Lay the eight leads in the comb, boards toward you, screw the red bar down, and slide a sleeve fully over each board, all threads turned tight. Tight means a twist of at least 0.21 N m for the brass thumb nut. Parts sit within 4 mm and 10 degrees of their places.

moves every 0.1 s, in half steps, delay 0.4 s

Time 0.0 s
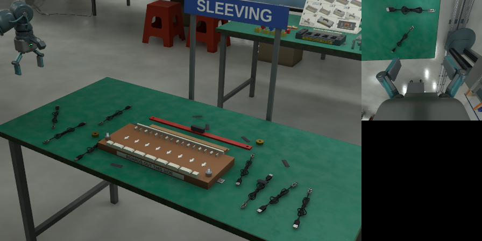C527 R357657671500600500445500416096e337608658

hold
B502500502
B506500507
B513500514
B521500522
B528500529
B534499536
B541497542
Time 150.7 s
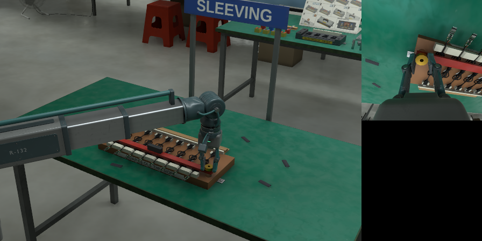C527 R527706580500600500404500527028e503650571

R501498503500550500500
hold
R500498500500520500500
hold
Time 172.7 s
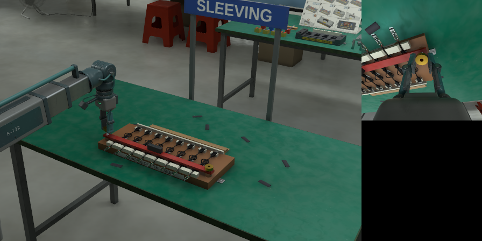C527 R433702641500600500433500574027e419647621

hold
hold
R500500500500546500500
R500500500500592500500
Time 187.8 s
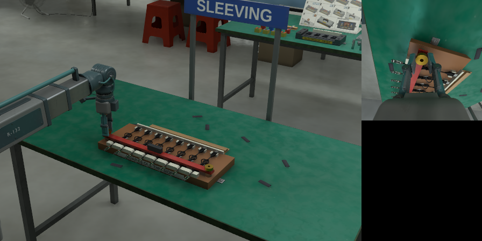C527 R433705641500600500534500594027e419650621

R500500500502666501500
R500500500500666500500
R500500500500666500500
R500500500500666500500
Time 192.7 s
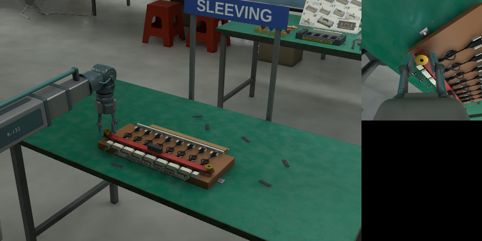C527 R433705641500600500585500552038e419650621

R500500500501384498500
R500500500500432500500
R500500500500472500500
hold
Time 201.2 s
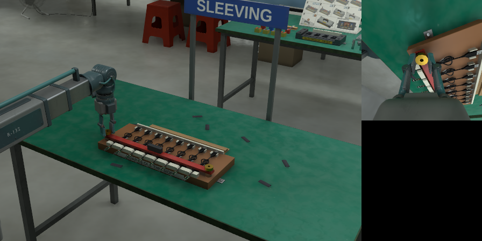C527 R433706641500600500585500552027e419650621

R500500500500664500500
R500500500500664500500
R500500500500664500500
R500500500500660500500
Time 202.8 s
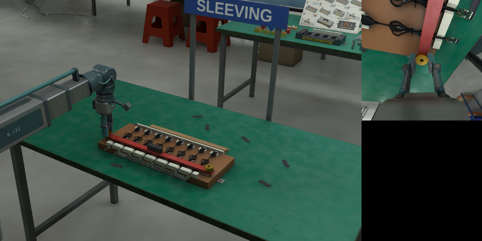C527 R433706641500600500468500405027e419650621

hold
hold
hold
R500496500
R500484500
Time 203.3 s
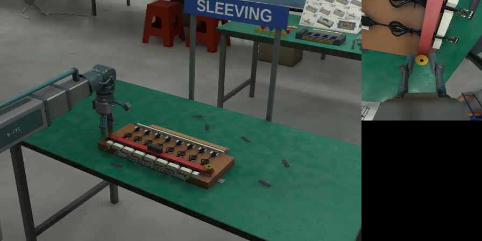C527 R433706641500600500467500406043e419650621

R501470498500498500500
R503466490500490500500
R506472478500476500500
R513484455500452500500
R519494434500426500500
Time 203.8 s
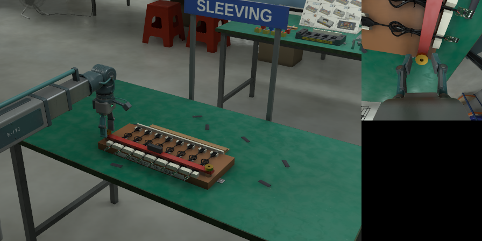C527 R433705641500600500466500406047e419650621

R528504411500402500500
R530510397500384500500
R534518390500376500500
R533522387498372499500
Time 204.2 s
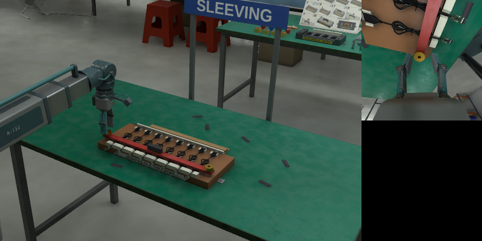C527 R434701639500600500476500403047e419646618

R532528393498378499500
R528530402498388499500
R522530424500412500500
R516530445500438500500
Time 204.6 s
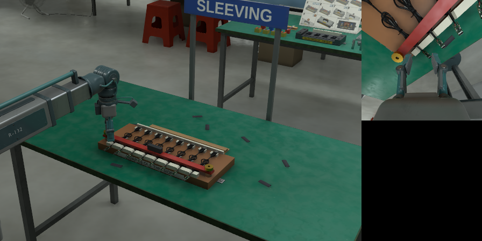C527 R438702624500600500532501405047e423647604

R510534469501464498500
R504538487
R503534495498494499500
R501526498
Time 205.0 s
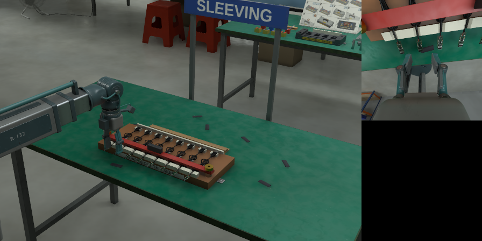C527 R443706608499600500581500441047e425651591

R500516500
hold
hold
hold
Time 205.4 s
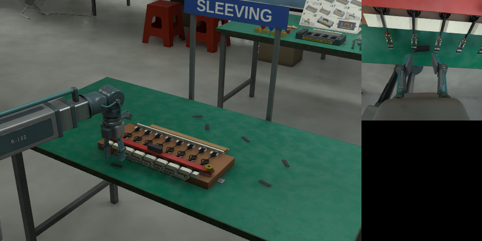C527 R444712604500600500589500455047e426655587

hold
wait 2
R500512500500496500506
R499524497500492500500
R499532497
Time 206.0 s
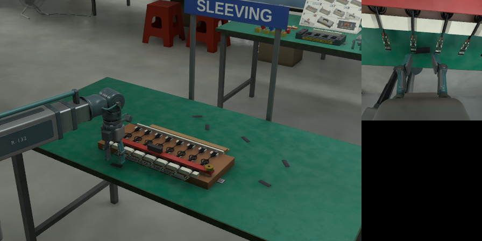C527 R444714604500600500589500455047e426657587

R499532497500494500500
R500524500
hold
hold
hold
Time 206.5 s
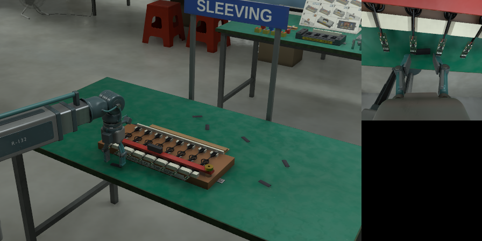C527 R444716604500600500590500457053e426659587

hold
R500500500500500500488
hold
hold
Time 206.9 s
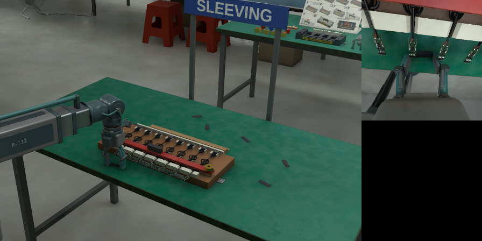C527 R444719604500600500591500459053e426662587

hold
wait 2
R500492500
R500478500500500500496
R500458500
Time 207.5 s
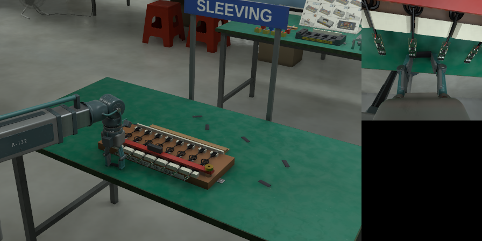C527 R444719604500600500591500459043e426662587

R500438500
R501436503500494500500
R500446509500486500500
R503460521500466500500
R504470538500440500500
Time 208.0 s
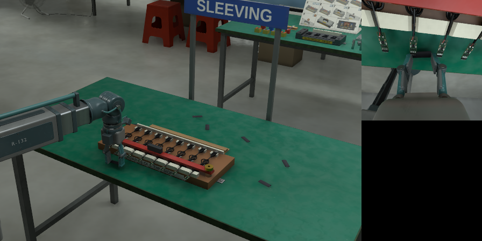C527 R444715604500600500591500459043e426660587

R507476555500414500500
R510478567500394500500
R510482574500382500500
R511486579500376500500
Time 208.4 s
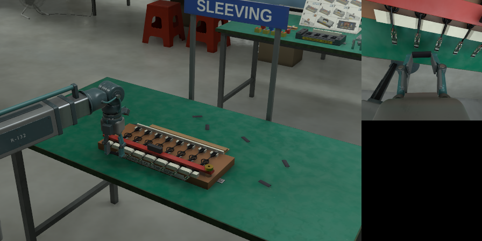C527 R444707606500600500595500468043e426652588

R509492578502376501500
R510496571502384501500
R509502560502404501500
R505510545500428500500
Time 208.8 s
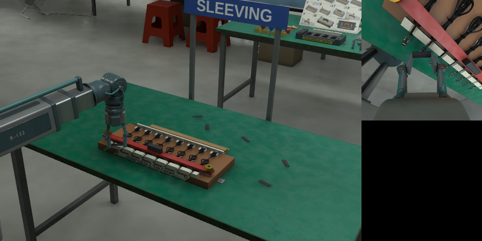C527 R446704616500600499597500523043e428649597

R504516529500454500500
R502520514
R502516505
R499512502500496500500
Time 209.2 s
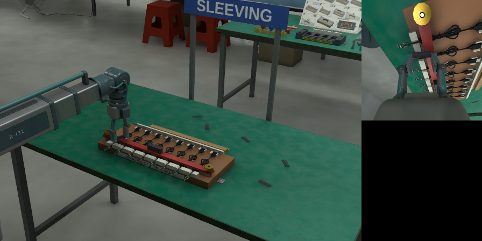C527 R447703627500600500567500574043e430648607

hold
hold
R500500500
hold
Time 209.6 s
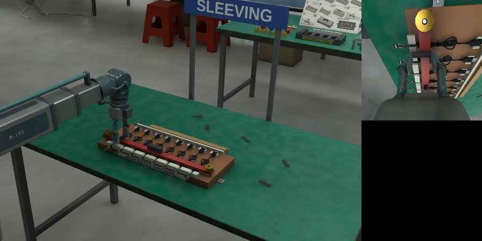C527 R447706629500600500555500583043e431650611

hold
R500500500500500500510
hold
hold
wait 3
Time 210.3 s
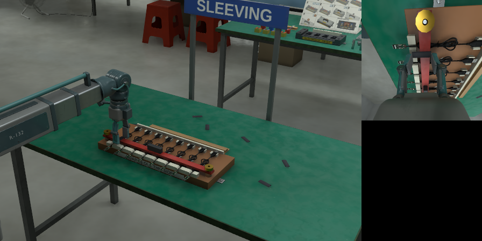C527 R447706629500600500555500584043e431651611

R500496500500502500500
R500490500500504500500
R498486499500520500500
R496486498500544500500
R493488496500576500500
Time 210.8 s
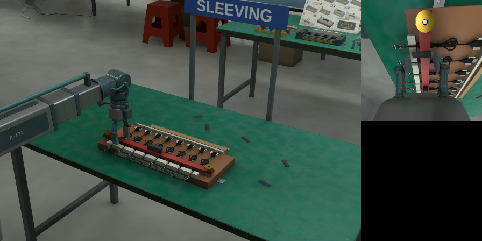C527 R447706629500600500555500584053e431651611

R491492496500606500500
R488494492500628500500
R488498492500640500500
R487500491500642500500
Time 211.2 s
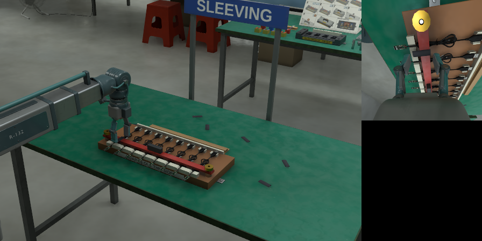C527 R447704629500600500565500576053e431649611

R486502493500640500500
R487502494500624500500
R489504495500600500500
R493510496500568500500
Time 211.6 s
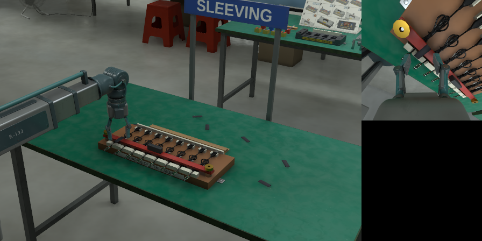C527 R445704628500600500598500519053e429649610

R496520498500538500500
R498522499500518500500
hold
hold
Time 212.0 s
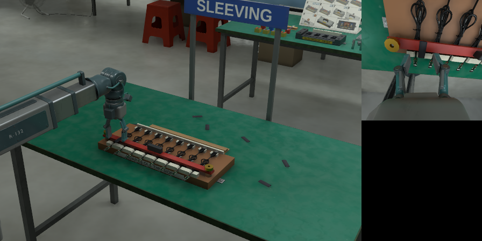C527 R443704627500600500590500456053e427649608

hold
hold
hold
hold
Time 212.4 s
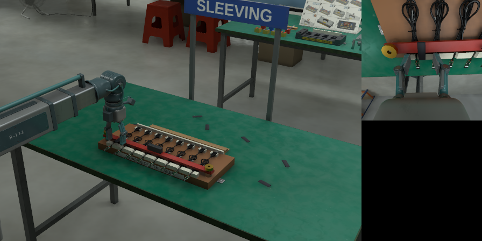C527 R443707627500600500584500445054e427651608

hold
R500500500500500500460
R500500500500500500460
R500500500500500500460
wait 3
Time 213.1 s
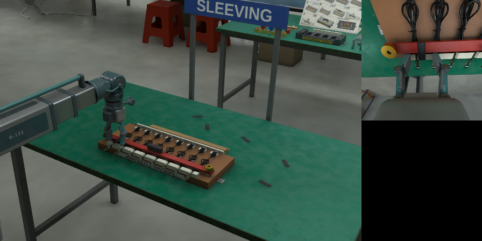C527 R443707627500600500584500445049e427651608

R499498497
R495494493
R483492480500500500496
R466494461
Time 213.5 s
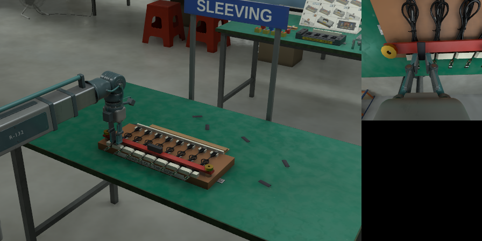C527 R443707627500600500584500445016e427651608

R447498441
R429500423
R424508418
R430518424
R449526444
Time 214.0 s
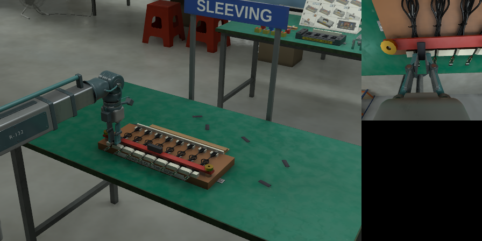C527 R441706625500600500584500445016e425651606

R471530468
R486526487
hold
hold
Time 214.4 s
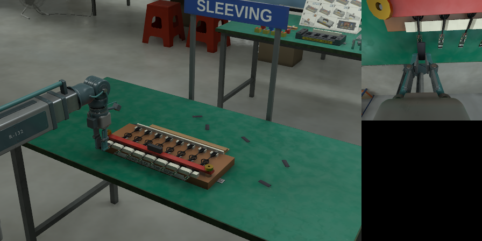C527 R430707613500600500584500445016e414652594

hold
hold
hold
hold
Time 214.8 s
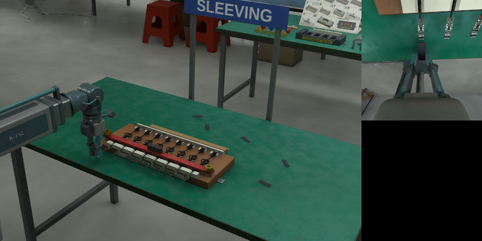C527 R426711609500600500584500445016e410655590

hold
R504500502
R506500505499500502500
R508500506
R507500508
R506500510
R506500510
hold
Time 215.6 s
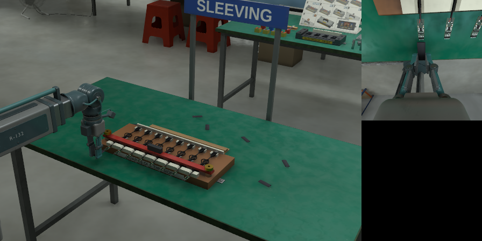C527 R427711609500600500584500445016e410655590

hold
R501500503
hold
hold
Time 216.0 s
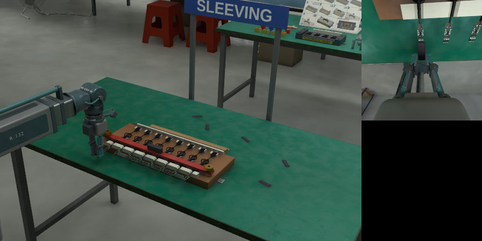C527 R428711610499600500584500445016e412655591

R500500500
hold
R504500506
R509500513
R514500520498500499500
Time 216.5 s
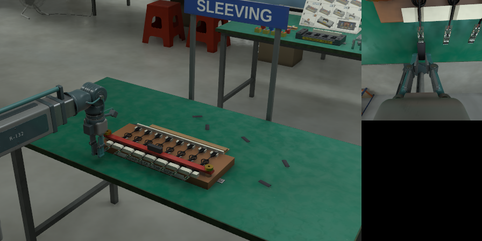C527 R428711611499600500584500445016e412655592

R516500526
R518500527
R516500526499500502500
R514500520
R510500516
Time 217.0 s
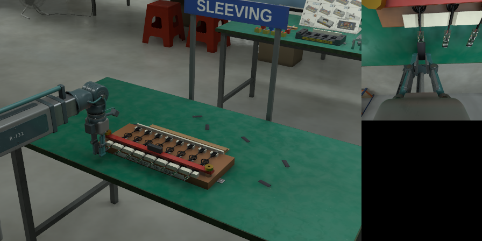C527 R429711613499600499584500445016e413655594

R506500510
hold
hold
hold
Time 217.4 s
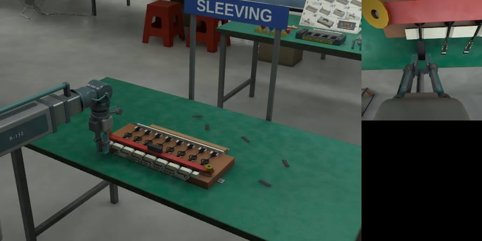C527 R432711617499600499584500445016e416655598

R500500500500500500531
hold
hold
hold
hold
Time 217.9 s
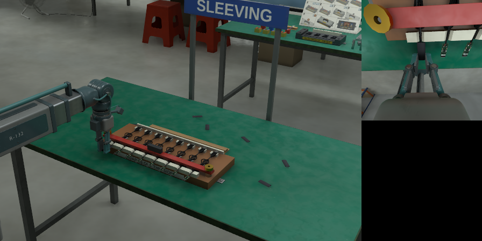C527 R432711618499600499584500445016e417655599

hold
R500498500
R500486500
R501472503
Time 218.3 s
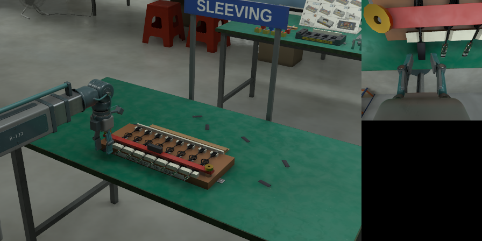C527 R432711618499600499584500445047e417655599

R505456513500496500500
R508448533500492500500
R520452568500484500500
R529460601501476498500
R540474633501468498500
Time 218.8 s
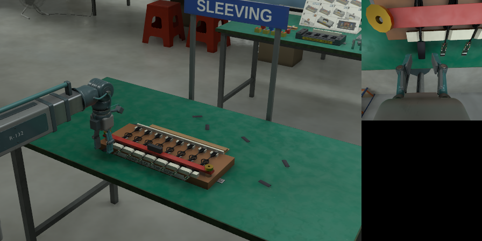C527 R432710618499600498584500445047e417654599

R543486653501462498500
R547494663500460500500
R547498668502458501500
R547502668502458501500
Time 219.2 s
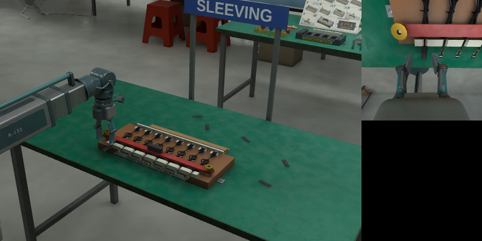C527 R435702626499600499587500451047e420648607

R548506666503458499500
R545520658503460499500
R542538645503464499500
R533564614502472501500
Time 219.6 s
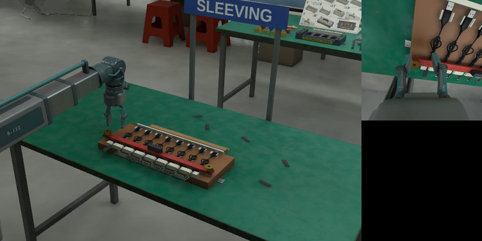C527 R442700650500600498595500470047e428646631

R522580582502480501500
R512568548
R505540522
hold
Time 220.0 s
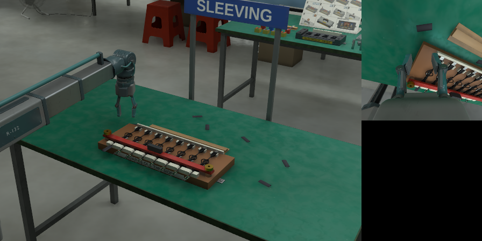C527 R449703675500600499600500492047e436647655

R500504500
hold
hold
hold
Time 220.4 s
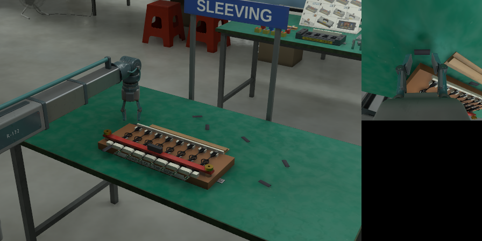C527 R452713686499600500600501501047e439657665

R501512498500502500506
R501524498500504500500
R501532498
R501532498500504500500
R501522498
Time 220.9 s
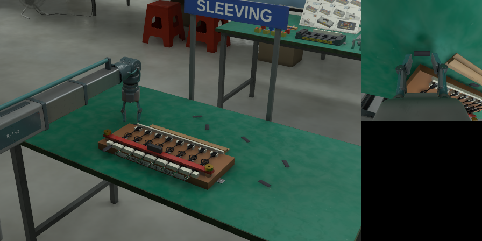C527 R452714686500600500600500501047e439657665

hold
R500504500
hold
hold
